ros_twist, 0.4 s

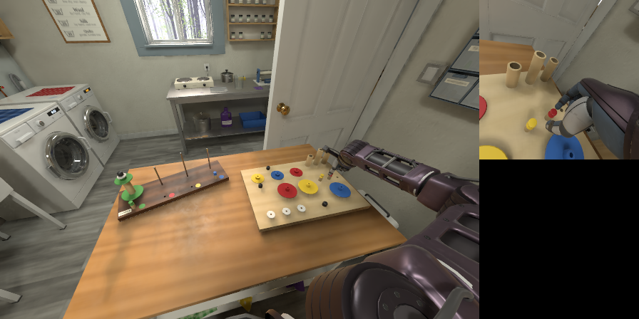R 331 -645 81, 17 5 -98, 24 -97 -1, 13, tips 13 21 105, 13 57 105, 6 37 62, -8 33 56, -17 33 50. Base. Head -32 39. Camera 122 -49 551, 65 -41 -63, -53 -85 0

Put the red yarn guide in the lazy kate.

twist: {linear: {x: -0.022, y: -0.036, z: -0.018}, angular: {x: 0.00, y: 0.01, z: -0.11}}
gripper: {position: 0.013}
thumb: {thumb_x: 0.000, thumb_y: 0.000, thumb_z: 0.000}
index: {index_x: 0.000, index_y: 0.000, index_z: 0.000}
middle: {middle_x: 0.000, middle_y: 0.000, middle_z: 0.000}
ring: {ring_x: 0.000, ring_y: 0.000, ring_z: 0.000}
little: {little_x: 0.000, little_y: 0.000, little_z: 0.000}
cmd_vel: {linear: {x: 0.000, y: 0.000}, angular: {z: 0.000}}
head: {pan: 0.00, tilt: 0.00}
